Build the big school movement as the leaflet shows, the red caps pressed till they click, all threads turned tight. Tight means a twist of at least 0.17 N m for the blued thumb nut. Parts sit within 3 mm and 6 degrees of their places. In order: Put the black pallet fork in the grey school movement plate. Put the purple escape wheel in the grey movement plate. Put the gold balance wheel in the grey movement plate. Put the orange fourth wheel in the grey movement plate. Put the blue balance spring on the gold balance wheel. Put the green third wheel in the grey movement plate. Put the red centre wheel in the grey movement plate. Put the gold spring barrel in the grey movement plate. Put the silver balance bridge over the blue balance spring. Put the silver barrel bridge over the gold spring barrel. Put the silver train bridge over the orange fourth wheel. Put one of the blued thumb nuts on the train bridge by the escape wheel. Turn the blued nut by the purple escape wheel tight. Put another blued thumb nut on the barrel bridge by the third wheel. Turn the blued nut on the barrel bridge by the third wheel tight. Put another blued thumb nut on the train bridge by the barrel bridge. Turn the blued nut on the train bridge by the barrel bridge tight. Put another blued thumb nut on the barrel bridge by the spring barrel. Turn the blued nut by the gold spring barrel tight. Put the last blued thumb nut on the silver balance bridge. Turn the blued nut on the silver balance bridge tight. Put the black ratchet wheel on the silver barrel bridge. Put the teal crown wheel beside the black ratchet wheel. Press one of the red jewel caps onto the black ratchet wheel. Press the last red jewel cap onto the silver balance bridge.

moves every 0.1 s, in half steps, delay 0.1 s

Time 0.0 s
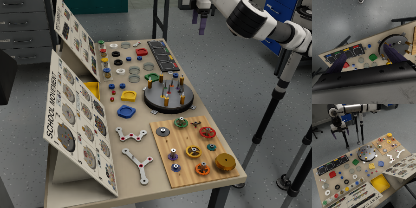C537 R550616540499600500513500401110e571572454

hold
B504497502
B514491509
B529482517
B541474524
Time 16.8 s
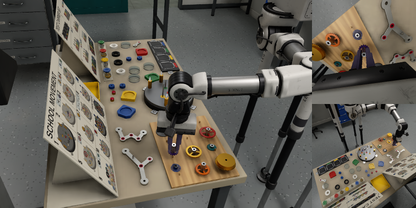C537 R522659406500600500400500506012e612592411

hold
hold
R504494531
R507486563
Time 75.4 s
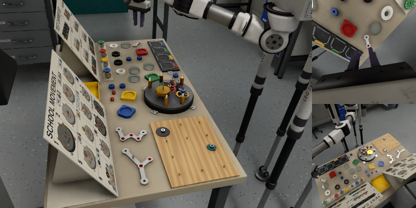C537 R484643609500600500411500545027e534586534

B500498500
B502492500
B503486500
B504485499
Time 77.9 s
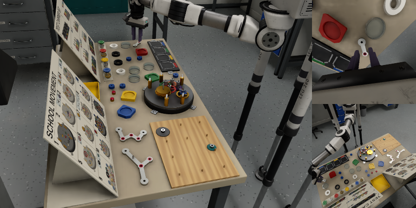C537 R482668613500600501410500544027e530598537

R501526498
R500516500
R500510500
hold
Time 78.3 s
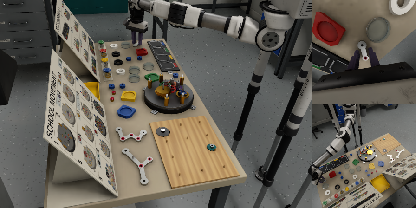C537 R482672613500600501410500544027e530600537

hold
hold
R500500500500500500473
hold
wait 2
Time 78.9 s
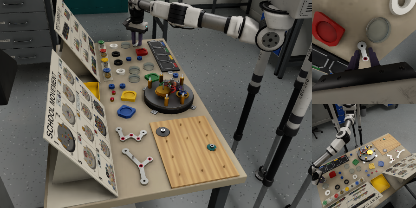C537 R482672613500600501410500544022e530600537

hold
hold
R500494500
R500484500
R500470500
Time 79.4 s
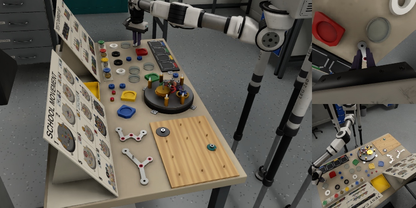C537 R482671613500600501410500544013e530600537

R500460500
R500462500
hold
hold
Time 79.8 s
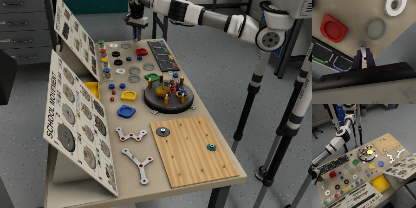C537 R482665613500600501410500544013e530597537

R500500500
hold
R501496496
R510488470500498500500
R522478439
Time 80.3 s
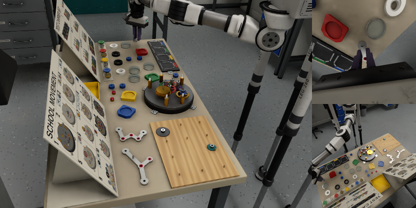C537 R482664612500600500410500544013e530596537

R534474410500496500500
R540476395500494497500
R543482389500492497500
R542484386500492497500
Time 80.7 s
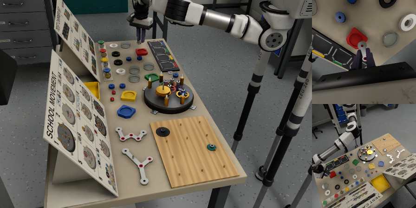C537 R490659592500600501408499540013e526586510

R542484386498492499500
R541482388498492499500
R543484389498492499500
R543484389500492497500
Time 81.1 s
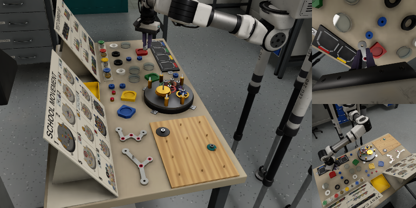C537 R497656573499600501407499536013e528580492

R541484388500490497500
R541482388500490497500e546478394
R543484389498490499500e547502390
R541482390498490499500e554508390
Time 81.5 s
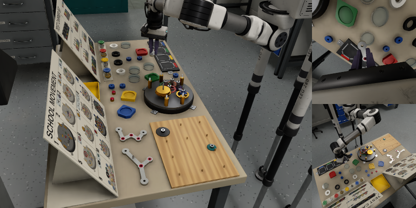C537 R507653548500600500404500529013e538575466

R541484390498490499500e564496398
R540484389500490497500e574486403
R543484389501490498500e582490407
R543484389500490500500e584520403
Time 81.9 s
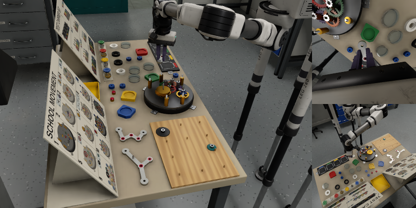C537 R515649527500600501403500522013e553573446

R541490390500492500500e590532405
R540496389498492499500
R540500389498492499500
R540500389498492499500
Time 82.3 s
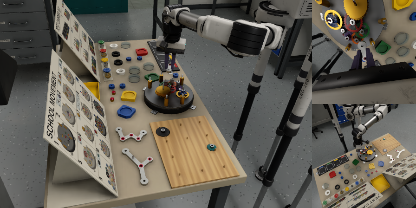C537 R523648504500600500401500516013e573577429

R539500391500494500500
R538500395500494500500e614512454
R534500410e596516468
R526502430498496499500e575510477
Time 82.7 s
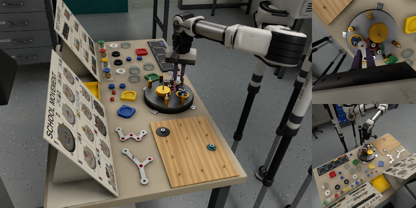C537 R530648486500600500401500513013e590578422

R515506454
R509512472
R504510488
hold
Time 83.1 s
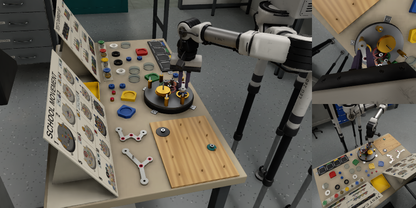C537 R534650477500600500401500511013e601580419

hold
R501502498
R501504498
R501506498
R500508500
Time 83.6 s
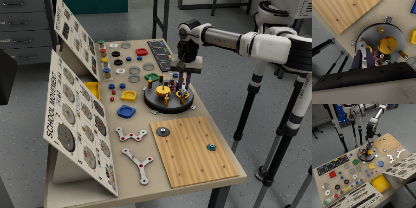C537 R534651477500600500401500511013e602581419

R500514500
R502518501
R502520501
R502526501
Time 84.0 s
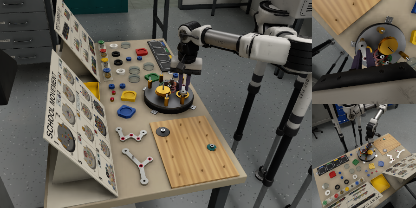C537 R534652477500600499401500511013e602581418

R498524499
R500510500
hold
hold
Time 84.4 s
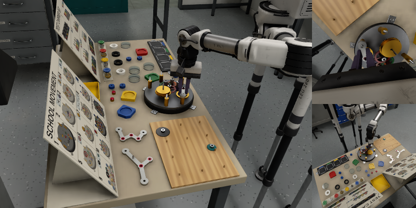C537 R534656477500600500401500511013e601583418

R500502500501500498510
R500502500502500501508
hold
R500502500500500500500
hold
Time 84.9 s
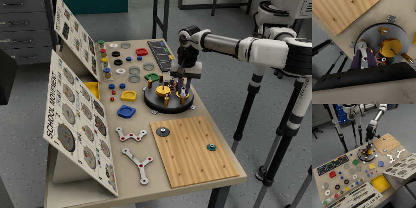C537 R534656477500600500401500511023e601583418

hold
R500488497
R498464496
R493454487500506500506
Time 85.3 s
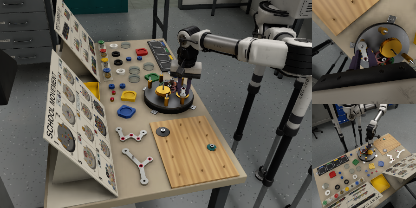C537 R534655477500600500401500511021e602582418

R484464472500514500500
R470484447500532500500
R455498425500552500500
R447510409500570500500
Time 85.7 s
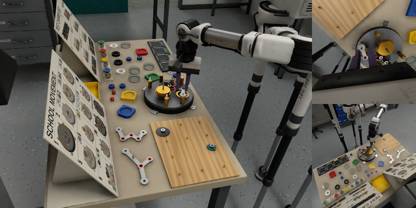C537 R531649471500600500402500522026e604581418

R444518402502584501500
R444522399500594503500
R443524401499600502500
R443524401499604502500
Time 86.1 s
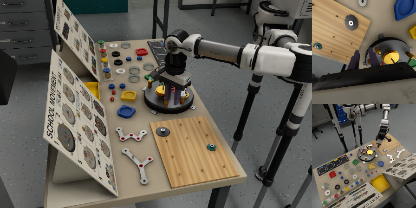C537 R521651452500600501428500569027e604588417

R442524402499608502500
R443524401499608502500
R443524401498606503500
R443524401499602502500
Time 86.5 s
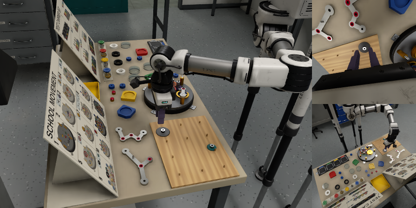C537 R509656430501600500501500600027e597596417

R443524401499596502500
R445524405499584502500
R449524413499568502500
R458522430499550502500
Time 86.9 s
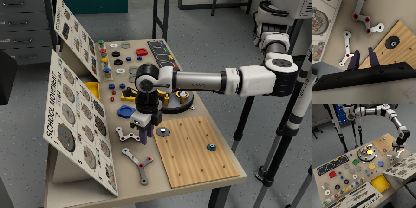C537 R499661413501600501554499584027e589600418

R469518448496534502500
R480514470496518502500
R491506488499508502500
R497502498
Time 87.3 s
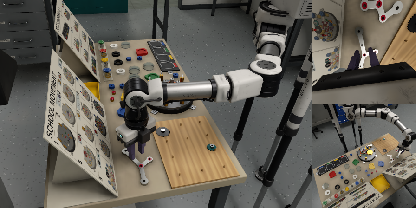C537 R493665401500600500574500567027e581603421

hold
hold
R500516500
R501532498500502500500
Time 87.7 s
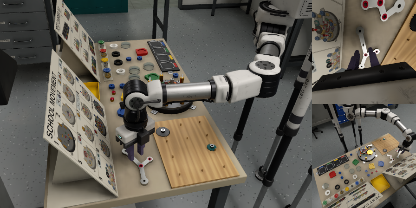C537 R493665401500600500575500567027e581603421

R501538498
R500528500
R500516500
R500508500
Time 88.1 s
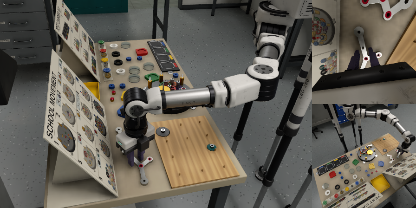C537 R493671401500600500575500566027e581606421

R500504500
hold
hold
R500500500500500500473
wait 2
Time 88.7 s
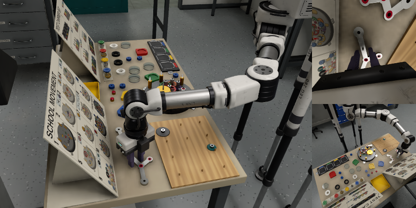C537 R493672401500600500575500566027e581606421

hold
hold
hold
R500498500
R500488500
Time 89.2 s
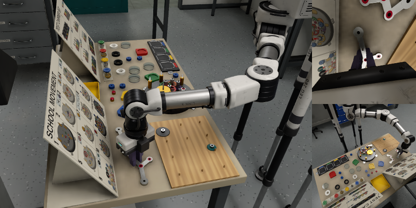C537 R493672401500600500575500566013e581606421

R500476500
R500462500
R500458500
R500468500
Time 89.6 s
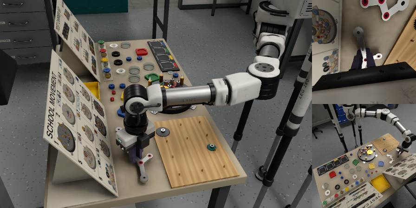C537 R493667401500600500575500566013e581604421

hold
hold
hold
R507488533
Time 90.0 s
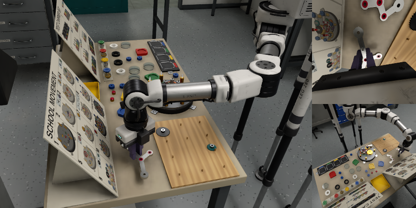C537 R493664401500600500575500566013e581602421

R516474568
R521462597
R525460605e527484491
R525460612
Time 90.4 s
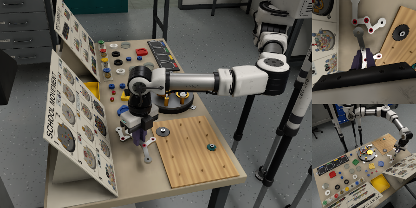C537 R496658418499600499575501566013e587599419

R526460614
R526460614
R526460614
R527462616
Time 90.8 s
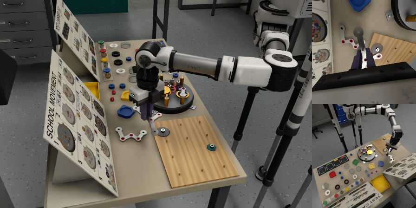C537 R500652437499600499575501566013e589596419

R527468616
R527476619
R527484619501500498500
R527492619
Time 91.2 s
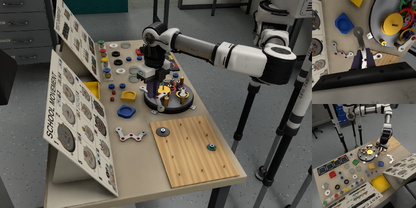C537 R505646460499600499575501566013e587591420

R526496614
R521500597
R517502576
R511506551
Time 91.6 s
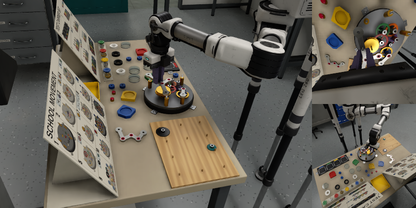C537 R509646481500600499575501566013e579589423

R507510530
R505514514
R501516506
R500516500
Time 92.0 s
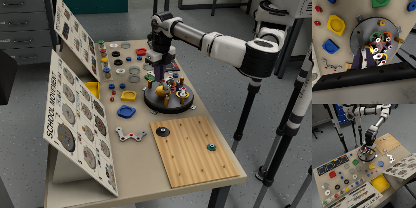C537 R511648487500600500575500566013e576589424

R500514500
R500514500
R500514500
R500514500
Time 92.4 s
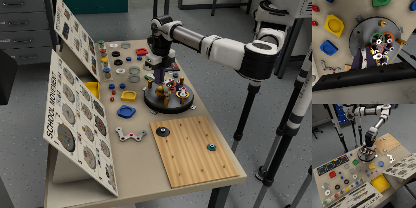C537 R511652487500600500575500566013e576591424

R500514500
R500514500
R500512500
R500510500
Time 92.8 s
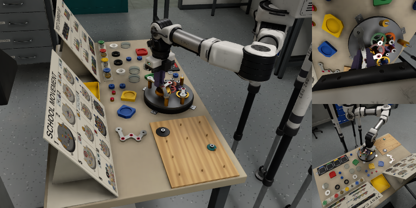C537 R510655487500600500575500566013e575592424

R500508500
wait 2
R500502500500500500510
R500502500500500500508
hold
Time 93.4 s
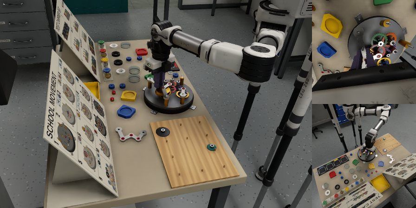C537 R510656487499600500575501566013e575593424

hold
hold
hold
R500496500
R500472500
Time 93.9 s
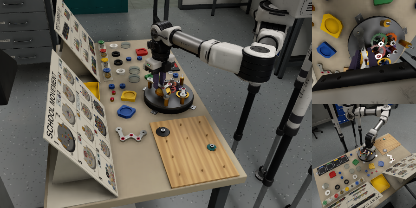C537 R510656487500600500575501566021e575593424

R500448497500500500505
R493446487500502500500
R482464471500504500500
R466492446500506500500
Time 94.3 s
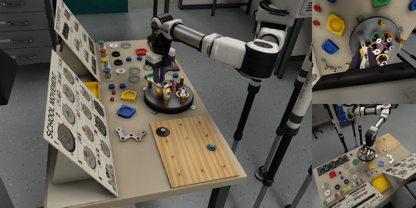C537 R510648486499600500576501565021e577589424

R452512425500510500500
R444528412500514500500
R442534405500518500500
R442536405500518500500
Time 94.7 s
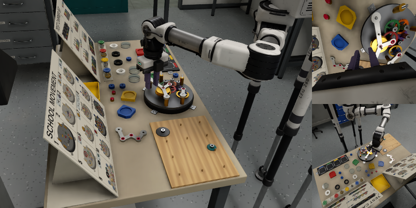C537 R502649473500600500580500560026e578591423

R442536405499518502500
R439536405499520502500
R439536405499520502500
R441536406499518502500
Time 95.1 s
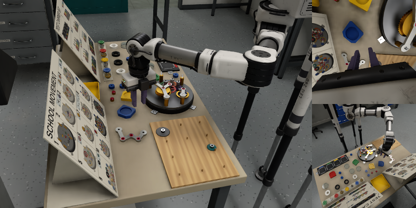C537 R491656454500600500587500550026e576596423

R444534412497514500500
R453530426497510500500
R463522444499508502500
R478514466
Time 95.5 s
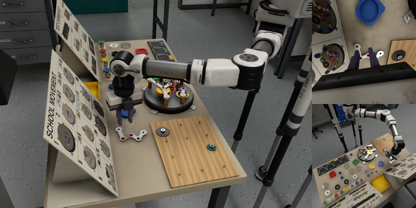C537 R480663436501600500591499541026e570601426

hold
hold
hold
hold
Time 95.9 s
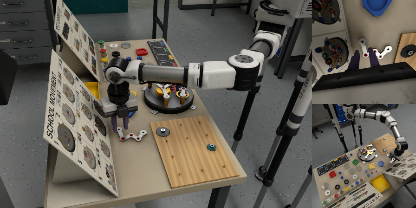C537 R478665432500600500592500539026e568602427

R500516500
R500530500500502500500
R500536500
R498526499
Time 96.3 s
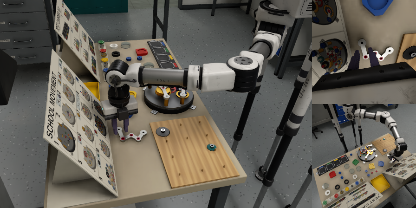C537 R478670432500600500592500538026e568604427

R500516500
R500510500
hold
hold
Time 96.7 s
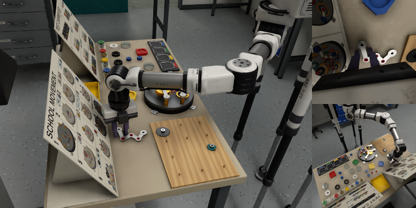C537 R478672432500600500592500538026e568605428

hold
R500500500500500500474
hold
hold
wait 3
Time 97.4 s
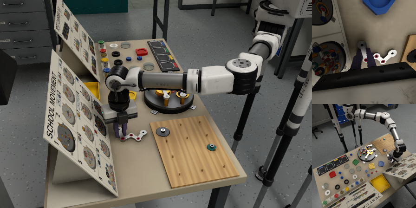C537 R478672432500600500593500538014e568605428

R500494500
R500484500
R500470500
R500458500e501488498
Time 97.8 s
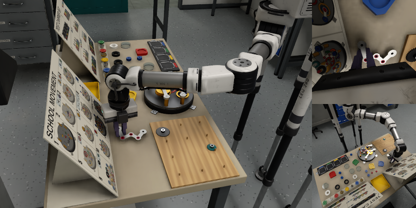C537 R478670432500600500592500538013e568604427

R500460500
hold
hold
R500498500
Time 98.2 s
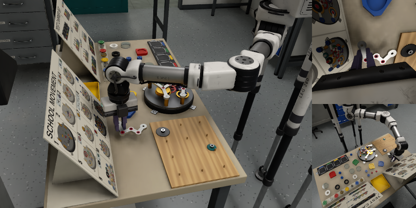C537 R478665432500600500592500538013e568603427

R500498500
R504496505
R516484528
R530468556
R543454579
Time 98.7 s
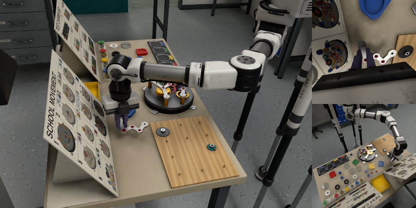C537 R479663435500600500593500538013e569602427

R550450589501502498500
R552450593
R552450596501502498500
R552450596
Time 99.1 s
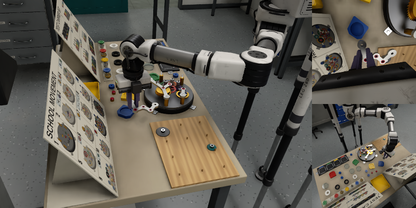C537 R489653453499600500593501537013e574597424

R552454596500502497500
R554470600
R556486604501502498500
R558496605
